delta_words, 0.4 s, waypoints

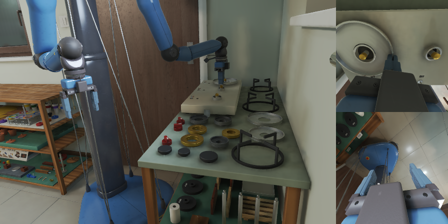R -333 255 825, 0 100 0, -73 0 -69, 94. L 297 309 1395, 0 100 0, -51 0 -86, 3. Base. Camera 384, -2 32 95, 100 7 0

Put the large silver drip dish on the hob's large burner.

R right 0 L down 7 cw 1 close 3 B500500500
